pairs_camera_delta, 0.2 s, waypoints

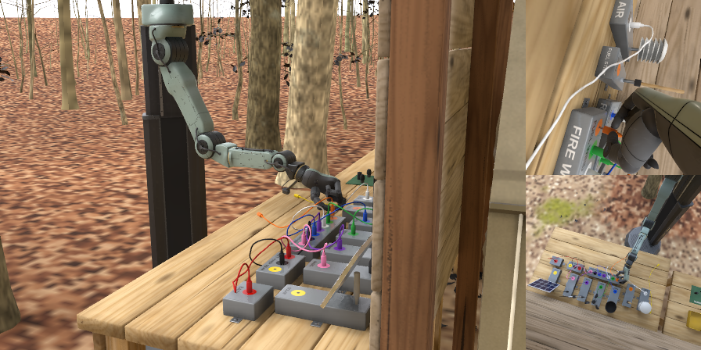R 239 118 1907, 21 69 -69, 97 -4 25, 1, tips 22 41 129, 24 68 131, 8 54 76, -13 52 67. Base. Camera 625, -2 -97 -23

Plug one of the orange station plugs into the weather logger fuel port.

position x=+0 y=+3 z=+0 rotation rx=+2.3 ry=+0.3 rz=-1.3 grip=-1 thumb thumb_x=+0 thumb_y=+5 thumb_z=-2 index index_x=+1 index_y=-4 index_z=-2 middle middle_x=+0 middle_y=+0 middle_z=+0 ring ring_x=+0 ring_y=+0 ring_z=+0 | base forward=+0 left=+0 turn_left=+0.0
